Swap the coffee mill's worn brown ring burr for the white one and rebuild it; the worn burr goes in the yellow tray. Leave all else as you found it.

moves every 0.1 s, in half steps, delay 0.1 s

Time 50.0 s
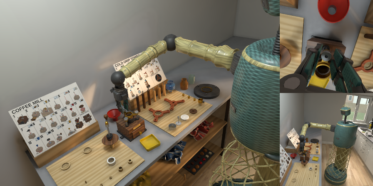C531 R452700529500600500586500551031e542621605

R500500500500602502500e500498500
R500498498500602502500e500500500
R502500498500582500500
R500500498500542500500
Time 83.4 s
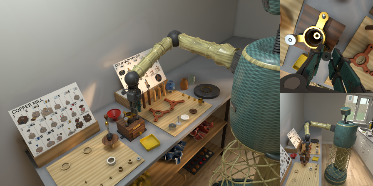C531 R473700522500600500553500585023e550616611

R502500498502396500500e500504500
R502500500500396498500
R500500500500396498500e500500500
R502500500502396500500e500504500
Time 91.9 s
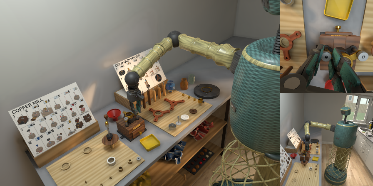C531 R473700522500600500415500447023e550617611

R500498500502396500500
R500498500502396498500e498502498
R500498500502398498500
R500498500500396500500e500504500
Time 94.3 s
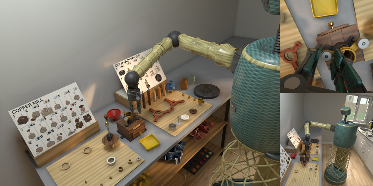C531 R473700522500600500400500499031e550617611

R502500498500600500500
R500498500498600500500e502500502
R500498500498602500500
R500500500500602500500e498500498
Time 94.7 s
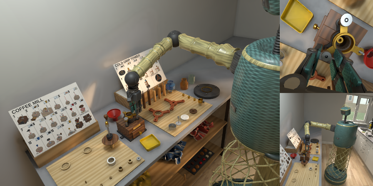C531 R473700522500600500427500568031e550617611

R500498498500602500500
R500498496500602502500e500500500
R502498498500602502500
R502500500500600500500e498504498
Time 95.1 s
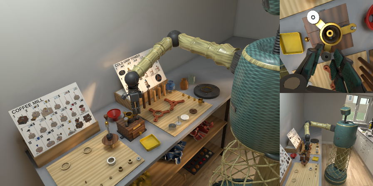C531 R473700522500600500494500600031e550616611

R500498500498600500500
R500502498498602500500e500502500
R500498498500602502500
R500498498500602502500e500500500
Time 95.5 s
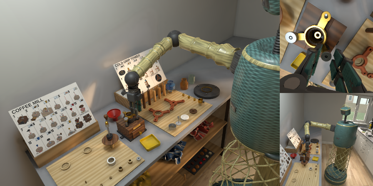C531 R473700522500600500564500577031e550616611

R500498498500600500500
R502502500498602500500e500504500
R500500500498602502500
R502500500500582500500e500502500
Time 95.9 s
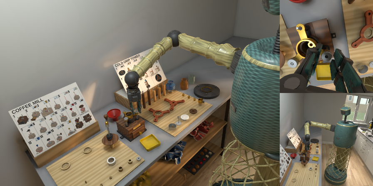C531 R473700522500600500599500511031e550616611

R500498498500542500500
R500500498500512500500
hold
hold
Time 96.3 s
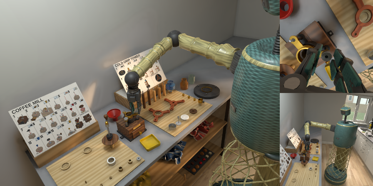C531 R473700522500600500598500483031e550616611

R502498498500500500488
hold
R500500500
hold
R500500500500480500500
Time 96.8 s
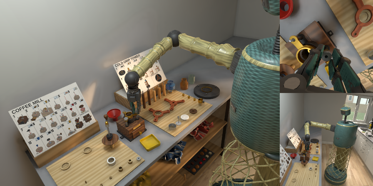C531 R473700522500600500598500483023e550616611

R500500500500440500495e500502500
R500500500502408500500
R500500500502398500500e498502498
R500500500502396500500
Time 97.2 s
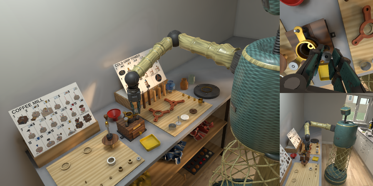C531 R473700522500600500598500521023e550616611

R500500500502396498500e498504498
R500498500502396498500
R502498500502396500500e500502500
R502498500500396500500
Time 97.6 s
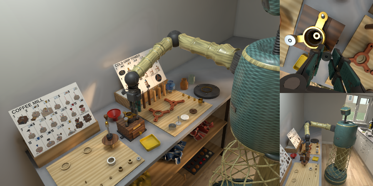C531 R473700522500600500555500584023e550616611

R502498500500396498500e500500500
R500498500502396498500e498502498
R502498500502396500500
R502498500502396500500e498502498
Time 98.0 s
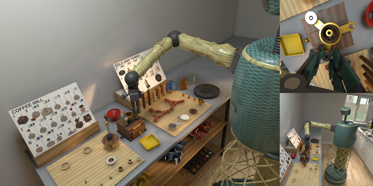C531 R473700522500600500481500598023e550617611

R502498500502396500500
R502498500502398500500e500502500
R502498500502396500500
R500498500502396500500e500500500
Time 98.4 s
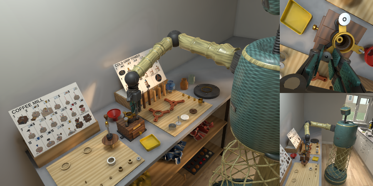C531 R473700522500600500418500557023e550617611

R500498500502396500500e498504498
R500498500502396500500
R502498500502398500500e500500500
R502498500502396500500
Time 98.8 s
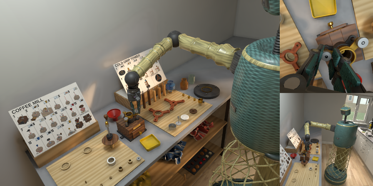C531 R473700522500600500401500483023e550617611

R500498500502396498500e498502498
R500498500502396498500
R500498500500396498500e500502500
R502498498500396500500
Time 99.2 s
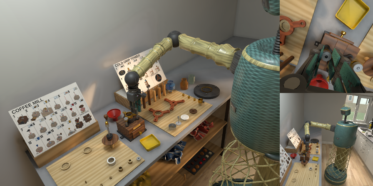C531 R473700522500600500441500419023e550617611

R502498500500398500500e500506500
R500498500502396500500
R500500500502400500500e500500500
R502500498500432500500
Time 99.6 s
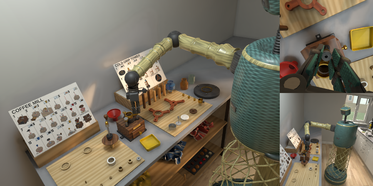C531 R473699522500600500515500401023e550617612

R502498500500472500500
R500498500
hold
R500498498
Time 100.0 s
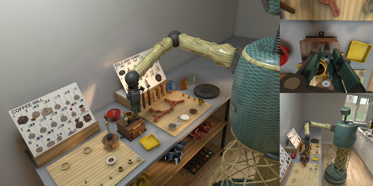C531 R473699522500600500544500410023e551617612

R500482498500504500500
R502464496500510500500
R499460468500538500500e485490488
R493468432500570500500e456488462
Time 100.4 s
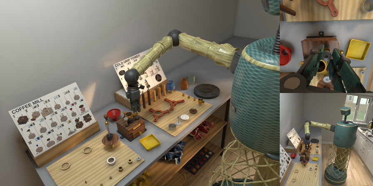C531 R473694522499600500538500407023e551615612

R486484407500584500500e438482444
R485494397500584500500e433486437
R489498393500584500500e433492433
R489498393498586502500e434490427
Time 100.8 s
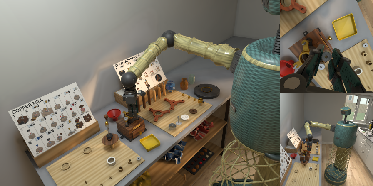C531 R470691502500600501478501402023e539613601

R487500393498586502500e438492426
R487502393498586502500e439496422
R487510397498590502500e443498422
R488524411498592502500e452506431
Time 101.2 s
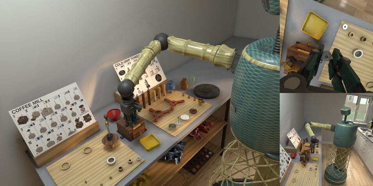C531 R467692479500600501424500435023e525611585

R490542427498592502500e459516438
R492562447498594502500e469522451
R496580462498594500500e476536464
R498594480498594500500e484546478
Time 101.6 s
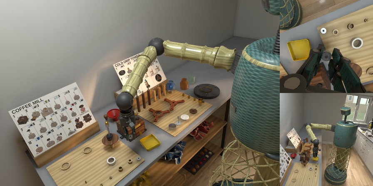C531 R465703465500600501400500500023e516614571

R499604494498590502500e488550485
R500604500498584502500e491554487
R500590500500572502500e493548489
R500566502500548502500e497536494
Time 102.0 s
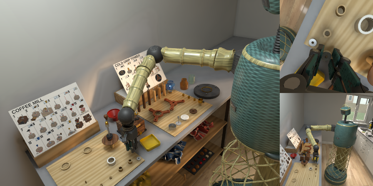C531 R465724462501600500420500560023e512624566

R502544502500526500500
R500526502500512500500
R500520502
R500510500
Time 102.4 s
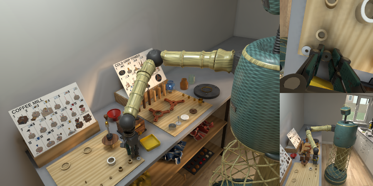C531 R465734463500600500432500574023e511630564

hold
hold
R502502500500500500510
hold
hold
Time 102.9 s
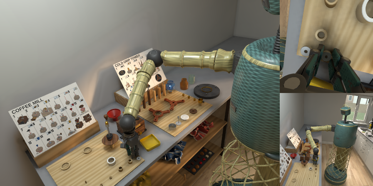C531 R465734463500600500432500574024e511630564

hold
R500492500
R500474498
R500452498500514500500e503480510
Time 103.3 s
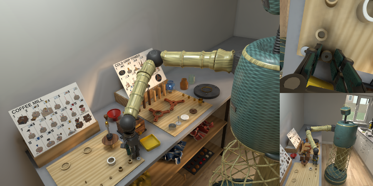C531 R465734463500600500432500574033e511630564

R500426500500546500500e508468515
R500406500500574502500e510456519
R500392498498588502500e510446515
R500392502500592500500e512440515
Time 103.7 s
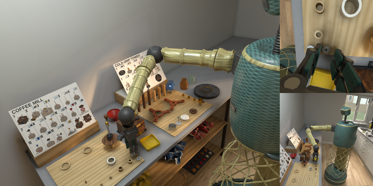C531 R465719463500600500458500591033e513623567

R499398508500592498500e514444517
R496410521500592498500e519452524
R492428539500592500500e524462534
R490448557500594500500e529468541
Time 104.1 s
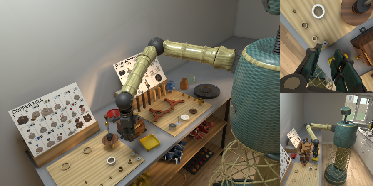C531 R465698465500600500525500597033e516612571

R486466576500594500500e536476553
R481482590500592500500e540486558
R479492601500594500500e545496564
R479498605500592500500e545498560
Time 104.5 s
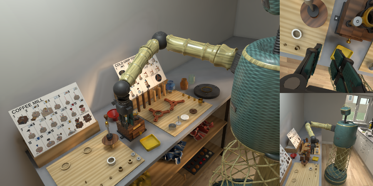C531 R462689481500600500581500558033e523607581

R481500601500586500500e544498556
R483498586500574500500e537498544
R488498562500554500500e527498531
R492500537500534500500e516500518
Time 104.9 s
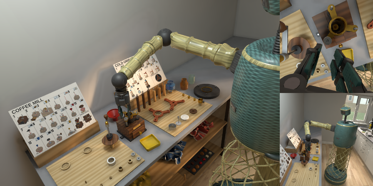C531 R458689502500600500600500498033e532606593

R496500515
hold
hold
hold
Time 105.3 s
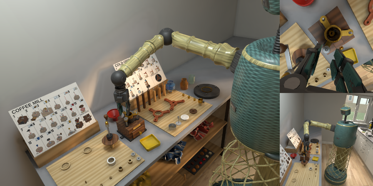C531 R456689507500600499599500483033e535606595

R502514500502500500497
R502532500
R500542498
R500542500e496522500
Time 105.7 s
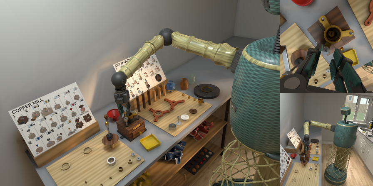C531 R457692507500600500599500483030e534607595

R500534500500500502500
R500524500
R502510498
hold
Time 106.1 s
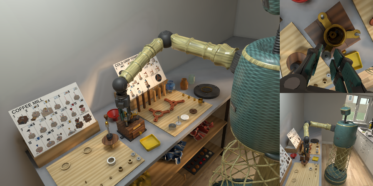C531 R456700507500600500599500483030e533611595

hold
hold
R498500500500500500489
R498500498500494500500
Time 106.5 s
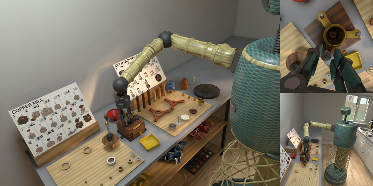C531 R457700507500600500599500483030e533611595

R500498498500458500500e502506504
R502498498500418498500
R502498498500398498500e502506504
R502498498500396500495
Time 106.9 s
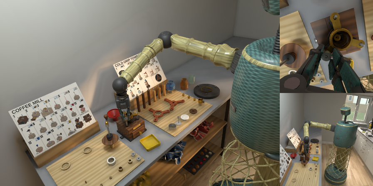C531 R456700507500600500597500523023e533611595

R502498498500396500500e500510502
R502498498502398500500
R502498498502398498500e498506498
R502498498502396498500
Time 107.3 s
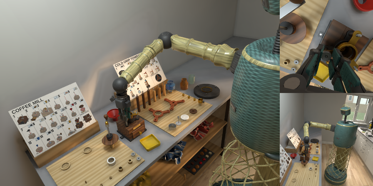C531 R456700507499600500554500584023e533612595

R502498498500396498500e500510502
R502498500500396500500
R502498500500396500500e502506504
R502498500502396500500
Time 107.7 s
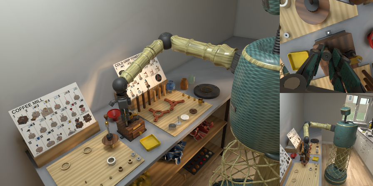C531 R456700507500600500479500598023e533614595

R502498500502396500500e498506498
R502498500502396500500
R502498500502396500500e498506498
R502498500502396500500
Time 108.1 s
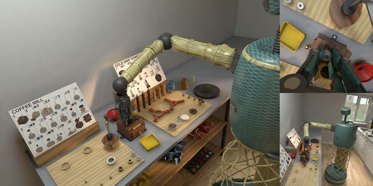C531 R456700507500600500416500555023e533614596

R502498500502398498500e502506504
R500498500502398498500
R500498500500396498500e498506498
R500498500500396500500
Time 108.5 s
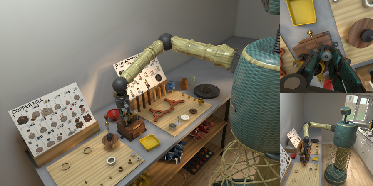C531 R456700507500600500402500481023e533615596

R500498500500396500500e500504500
R500498500502396500500e502508504
R500498500502396500500
R500498500502396500500e500500500
